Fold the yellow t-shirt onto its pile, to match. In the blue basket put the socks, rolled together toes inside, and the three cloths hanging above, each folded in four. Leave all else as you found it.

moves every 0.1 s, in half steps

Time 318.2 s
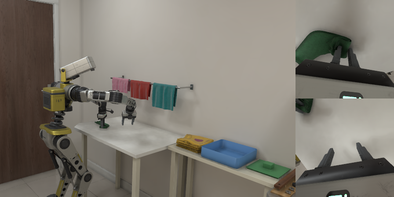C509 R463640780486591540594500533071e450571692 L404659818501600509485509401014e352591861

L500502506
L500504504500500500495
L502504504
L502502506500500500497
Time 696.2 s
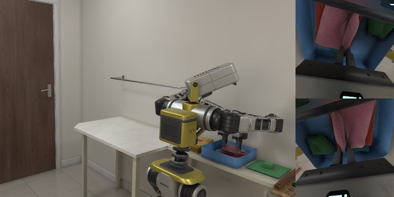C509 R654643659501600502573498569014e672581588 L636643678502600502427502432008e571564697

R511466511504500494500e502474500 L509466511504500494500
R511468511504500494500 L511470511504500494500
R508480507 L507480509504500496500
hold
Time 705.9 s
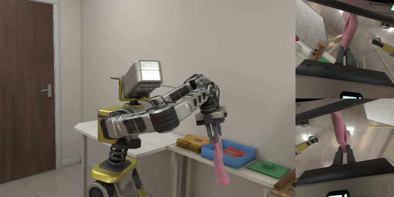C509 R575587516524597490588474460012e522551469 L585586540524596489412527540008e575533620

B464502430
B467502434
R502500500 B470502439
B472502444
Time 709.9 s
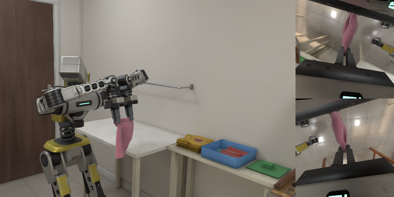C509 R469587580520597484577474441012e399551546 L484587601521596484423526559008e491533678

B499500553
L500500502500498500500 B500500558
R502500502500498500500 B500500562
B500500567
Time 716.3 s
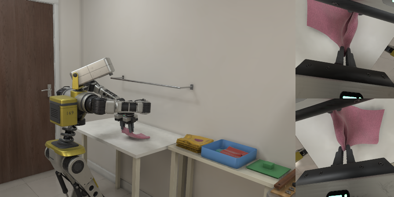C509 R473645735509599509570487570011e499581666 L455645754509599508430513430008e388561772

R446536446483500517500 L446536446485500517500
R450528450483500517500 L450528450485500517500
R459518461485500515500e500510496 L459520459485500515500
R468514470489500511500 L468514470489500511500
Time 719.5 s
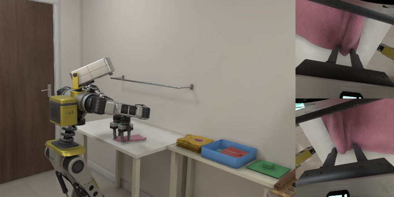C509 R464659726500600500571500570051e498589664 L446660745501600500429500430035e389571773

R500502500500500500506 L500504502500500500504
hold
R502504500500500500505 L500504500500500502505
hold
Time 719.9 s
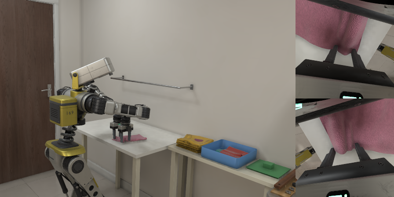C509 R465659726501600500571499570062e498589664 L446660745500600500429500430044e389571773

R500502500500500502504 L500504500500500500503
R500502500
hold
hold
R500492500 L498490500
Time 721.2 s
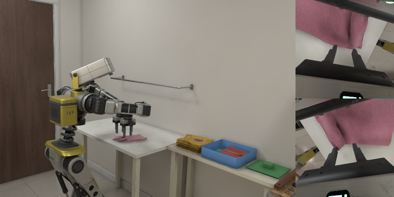C509 R468649729500600499577501564048e499585664 L451649749499600500423500436047e389567773

R504498502
hold
hold
R491498491502500500500 L491496491
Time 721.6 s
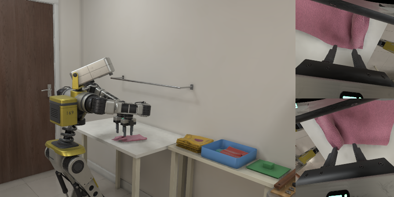C509 R469649729500600500577500564048e499585665 L452649749500600500423500436047e390567772

R481494485502500498497 L481492483
R481488483 L481486483500502498500
R487482487 L487480489e492482501
R493474491 L492474493e494478500
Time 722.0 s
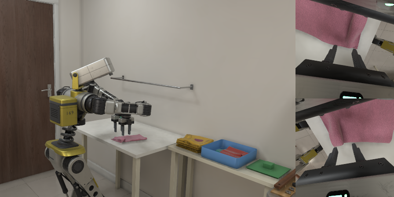C509 R465646726501600500577499564045e500584663 L449645746501600500423501437047e387565773

R496470494 L496470494
R498480498 L498480496
hold
R500500500
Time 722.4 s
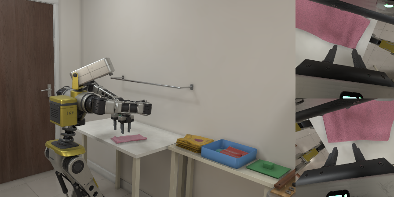C509 R465642725501600500577499564045e500582663 L448642745501600500423501437047e387562773

hold
R502500502 L500500502
R509500509500502502500 L509502509500502502500
R519502517500504502500 L523504520498504502500
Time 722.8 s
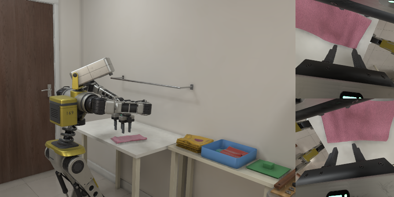C509 R466642727500600500578500563045e500582663 L450642747500600500422500437047e387562773

R528510526500508500500 L534510529498508500500
R534516531500510500500 L540516535500510500500
R534524531500510500500 L542524535500512500500
R530528526500510500500e491508513 L540528533500512500500
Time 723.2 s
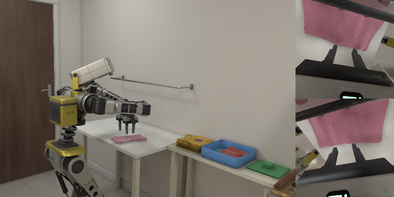C509 R473646733500600500582500557045e499584665 L458646754499600499418499443047e392567771

R523528520500510500500e493504510 L530528524500510500500
R515520513e496504506 L521522516
R506512506500504500500e496506506 L512512507502502498500
hold
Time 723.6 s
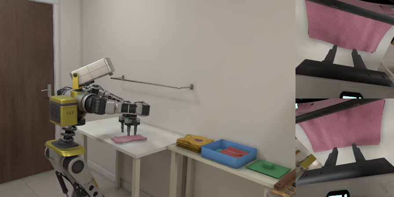C509 R476650735499600500584501554045e497585667 L462650757499600500415499447047e395571769

L500500500
hold
R502502498 L500502500
R502512496 L502510496
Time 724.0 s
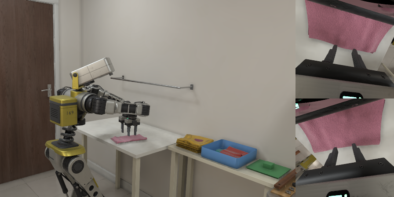C509 R476650735500600500585500553045e497585667 L462650757500600500416500447047e395571769

R502522496 L505520492
R504526496502500498500 L504526494
R504526498 L502526496
R500526498 L502526498
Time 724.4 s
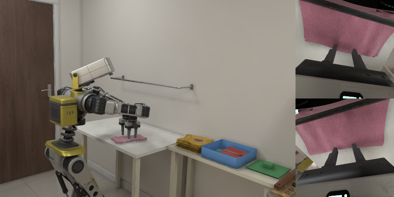C509 R477656734500600501585499553045e497587666 L463656756500600500416499447047e397574769

R498526500 L502524500e504510496
R500516502 L500516500e506502496
hold
hold
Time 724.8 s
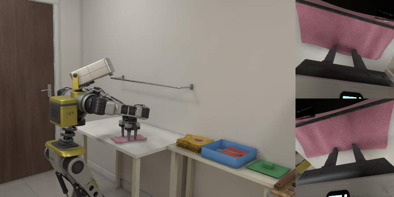C509 R476659735500600501584499553045e497590666 L463658756500600500415500447047e398575768

L500500500500500500497
hold
R500504498 L500504500
R500508498 L500506500
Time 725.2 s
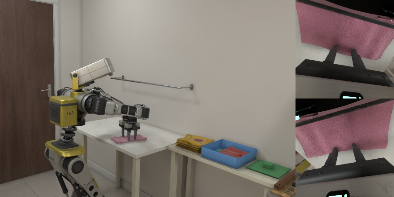C509 R476659734500600501585499553045e497590666 L463659756500600500415500447044e398575768

R500508500 L500508500
R500508500 L498508500
R500510500 L498508500500500500503
L500508500500500500503
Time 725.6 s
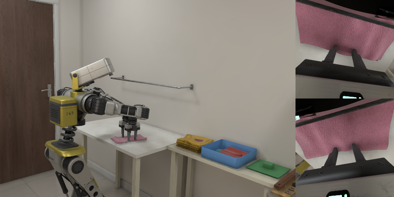C509 R476660735500600501584499553045e497590666 L463660756500600500415500447047e398576768

hold
hold
hold
R500506500498500502494 L500508500500500500493
hold
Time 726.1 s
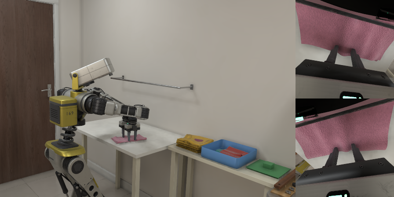C509 R476660735500600501584500554040e497590667 L463660756500600500415500447040e398576768

L498506502
hold
R500506498500500500495 L498508500500500500495
hold
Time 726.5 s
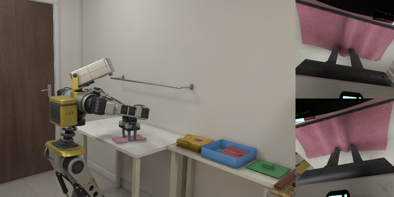C509 R476660735500600501584500554035e497590667 L463660756501600500415500447035e398576768

R500508498500500500494 L498506502500500502494
L498508502
R500508498498500500495 L500508502500500500495
hold
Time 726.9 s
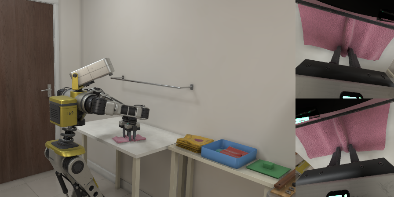C509 R476660735500600501584499554026e497590666 L463660756500600500415500447024e398576768

R500508498498500500493 L498508502500500500494
hold
R500508498498500500495 L498508502500498502495
hold
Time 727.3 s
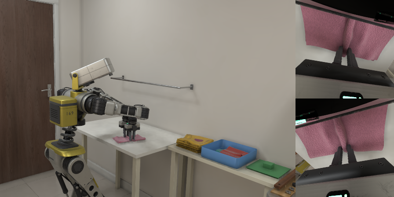C509 R476660735501600501584499554016e496590667 L463660756501600500416500447015e398576768

R500508498500500502493 L498508502500500502494
hold
R500508498498500500494 L498508502500500500494
R500508498498500500500
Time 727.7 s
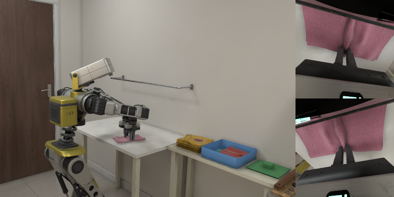C509 R476660735500600501584499554010e496590667 L463660756501600500415500447010e398576768

R500508498498500500495 L498508502500500502495
R500508498500500502495 L498508502500500502495
R500508498498500500495 L498508502500500502495
R500508498498500500500
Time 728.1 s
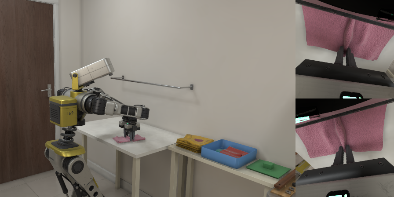C509 R476660735500600501584499554009e496590667 L463660756500600499415500447009e398576768

hold
hold
R500492496500500502505 L496490502502498500504
R500472496498500502504 L496468502
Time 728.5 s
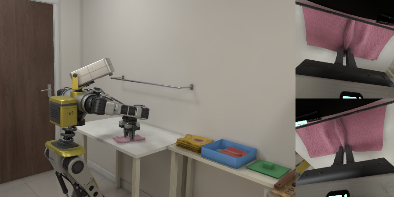C509 R476659735500600501584500554010e497590666 L463659755500600500416500446010e398576768

R502446498498500500504 L498444502502500500504
R502430498498500500500 L500428502502500502500e492458503
R502424498 L498422502e494452502
R502424498 L500420502e490452501
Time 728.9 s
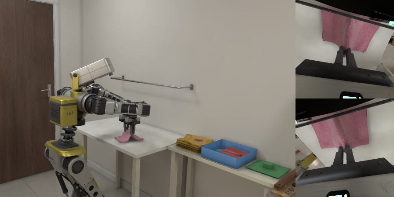C509 R476645734499600500584500554010e498584666 L463645755500600500416500446010e396568769

R502424498 L498420502
R500424498500498500500 L498422502500498500500
R502424498502494496500 L500422502502492496500
R504424498505488492500 L498422500506486494500
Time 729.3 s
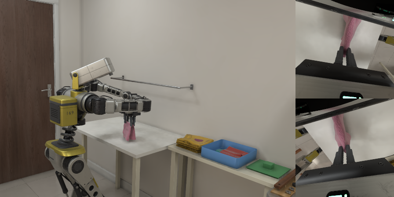C509 R476629734500600501583499555010e499576665 L463629755501600501417501444010e393559769

R506424496505482492500e505454492 L494422494509482493500e480448497
R506426494507480490500 L491424487509482493500e480448495
R507430492507482490500 L489430485507482492500e480454495
R507438492505484492500 L489438485507484492500e480460495
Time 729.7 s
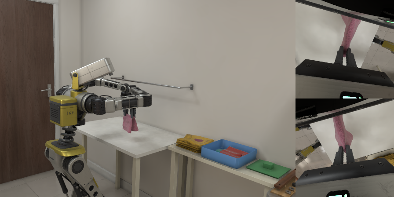C509 R478613733506600507575491565010e500567663 L461613753507600507425509435010e389549769

R506450494504486494500 L491450487506486494500e486468493
R504464496502490494500 L493462489504490496500e488476495
R504480498502494496500 L494480496502494498500
hold
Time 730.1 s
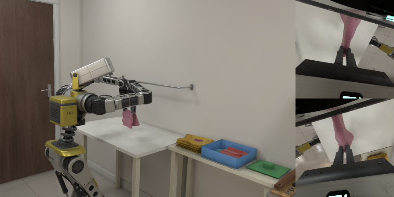C509 R478605733509599510570487570010e500563662 L460605750510599510430514430010e387544768

L498500502
R502502498
hold
hold
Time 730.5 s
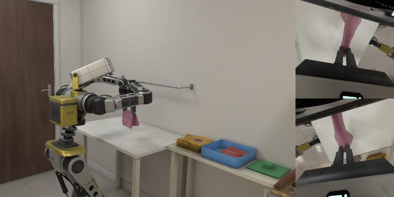C509 R478605732509599510570487570010e501563661 L460605750510599510430514429010e386544768

hold
hold
hold
hold
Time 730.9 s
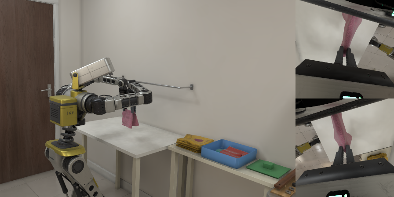C509 R478605732509599510570487570010e501563661 L460605750510599510431514429010e387544768

hold
hold
hold
hold
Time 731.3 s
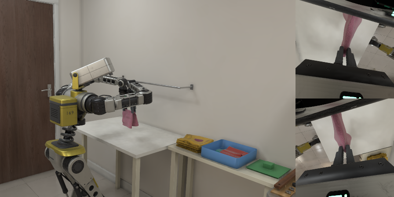C509 R478605732509599510570487570010e501563661 L460605750510599510431514429010e387544768

hold
hold
hold
hold
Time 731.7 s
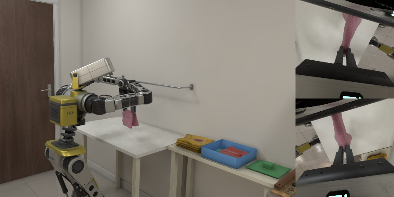C509 R478605732509599510570487570010e501563661 L460605750510599510431514429010e387544768

hold
hold
hold
hold
